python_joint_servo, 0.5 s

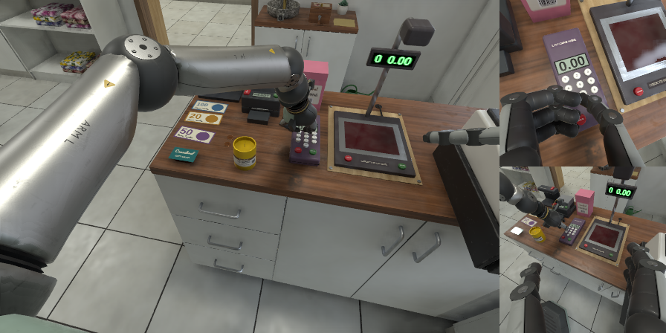R joints 5 102 21 137 -50 2 -149, 517 -268 348, 71 36 -60, 47 -88 3, 126, tips 0 -75 145, 23 74 147, 0 74 147, -23 74 147. L joints 98 4 -116 57 -44 5 -141, 775 -23 98, 46 -24 -85, -38 -92 6, 0, tips 0 0 145, 23 -11 108, 0 -11 108, -23 -11 108. Torso joints 781. Camera 133 14 606, 66 14 -74, 21 -98 0
right.servo_j([0.091, 1.786, 0.360, 2.394, -0.869, 0.029, -2.600])
right.gripper.move(0.126)
right.move_thumb(0.000, -0.075, 0.145)
right.move_index(0.023, 0.074, 0.147)
right.move_middle(0.000, 0.074, 0.147)
right.move_ring(-0.023, 0.074, 0.147)
left.servo_j([1.715, 0.075, -2.032, 0.998, -0.770, 0.085, -2.454])
left.gripper.move(0.000)
left.move_thumb(0.000, 0.000, 0.145)
left.move_index(0.023, -0.011, 0.108)
left.move_middle(0.000, -0.011, 0.108)
left.move_ring(-0.023, -0.011, 0.108)
torso.move(0.781)

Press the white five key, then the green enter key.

right.servo_j([0.091, 1.785, 0.359, 2.393, -0.869, 0.029, -2.602])
left.servo_j([1.703, 0.050, -2.041, 0.965, -0.771, 0.080, -2.454])
left.move_thumb(0.000, 0.001, 0.145)
left.move_index(0.023, -0.012, 0.108)
left.move_middle(0.000, -0.012, 0.109)
left.move_ring(-0.023, -0.012, 0.108)
